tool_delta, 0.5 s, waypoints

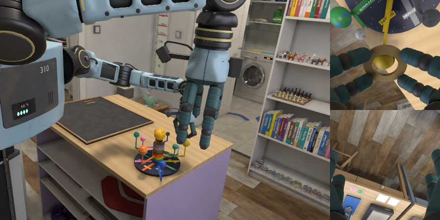R 79 183 436, 0 100 0, 29 0 96, 112, tips 19 -66 131, 19 66 131, -19 66 131, -19 -66 131. L 120 494 1007, 0 100 0, -29 0 96, 29, tips 19 23 109, 19 -22 109, -19 -23 109, -19 23 109. Base. Camera 1400, 3 35 94, 100 -9 0

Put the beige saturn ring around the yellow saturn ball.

R499500500 L483498527501501500485t500498498i500504498m500505498r500497499 B500500500
